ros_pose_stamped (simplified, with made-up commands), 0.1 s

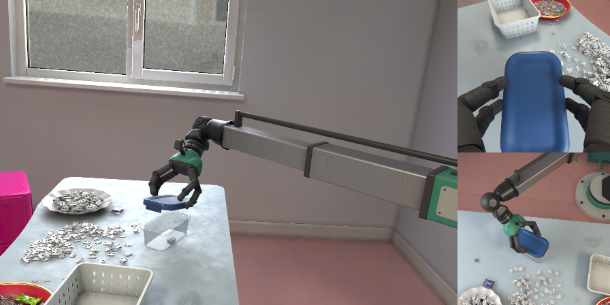R 563 802 125, -68 32 -66, 43 90 0, 68, tips 18 -42 144, 18 42 144, -18 50 144, -18 -50 144. Camera -535 697 553, 97 -4 -26, -2 -100 8
pose: {position: {x: 0.5627, y: 0.8021, z: 0.1246}, orientation: {x: -0.200, y: -0.888, z: -0.090, w: 0.404}}
gripper: {position: 0.0681}
thumb: {thumb_x: 0.0184, thumb_y: -0.0421, thumb_z: 0.1438}
index: {index_x: 0.0184, index_y: 0.0420, index_z: 0.1440}
middle: {middle_x: -0.0184, middle_y: 0.0501, middle_z: 0.1438}
ring: {ring_x: -0.0184, ring_y: -0.0502, ring_z: 0.1439}

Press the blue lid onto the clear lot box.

pose: {position: {x: 0.5627, y: 0.8020, z: 0.0960}, orientation: {x: -0.200, y: -0.889, z: -0.089, w: 0.403}}
gripper: {position: 0.0685}
thumb: {thumb_x: 0.0184, thumb_y: -0.0423, thumb_z: 0.1438}
index: {index_x: 0.0184, index_y: 0.0416, index_z: 0.1437}
middle: {middle_x: -0.0184, middle_y: 0.0051, middle_z: 0.1338}
ring: {ring_x: -0.0184, ring_y: -0.0052, ring_z: 0.1339}
